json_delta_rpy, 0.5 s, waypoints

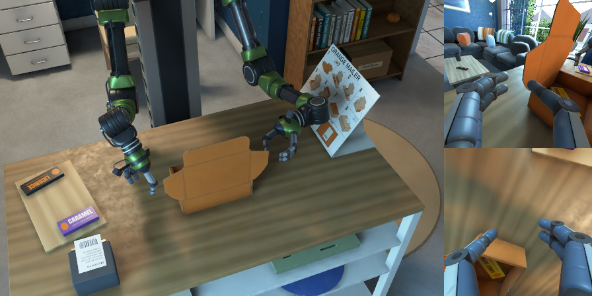R 663 -284 105, 0 1 -100, -86 -50 0, 68, tips 0 -43 145, 12 42 147, -12 42 147. L 725 142 153, 70 -70 -16, -70 -71 0, 31, tips 0 24 145, 12 -24 146, -12 -24 147. Base. Camera 1705 -360 1241, -68 22 -70, 33 94 -2

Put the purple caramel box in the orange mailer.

{"right": {"position": {"x": -0.7, "y": -221.7, "z": -18.2}, "rotation": {"roll": -0.3, "pitch": -0.2, "yaw": -14.1}, "grip": 0.56, "thumb": {"thumb_x": 0.0, "thumb_y": -0.9, "thumb_z": 0.0}, "index": {"index_x": 0.0, "index_y": 0.9, "index_z": 0.0}, "middle": {"middle_x": 0.0, "middle_y": 0.8, "middle_z": 0.0}}, "left": {"position": {"x": 0.0, "y": -0.8, "z": 0.1}, "rotation": {"roll": 0.1, "pitch": 0.0, "yaw": 0.0}, "grip": 0.24, "thumb": {"thumb_x": 0.0, "thumb_y": -0.4, "thumb_z": -0.1}, "index": {"index_x": 0.0, "index_y": 0.3, "index_z": -0.1}, "middle": {"middle_x": 0.0, "middle_y": 0.4, "middle_z": -0.1}}, "base": {"forward": 0.0, "left": -0.1, "turn_left": 0.0}}
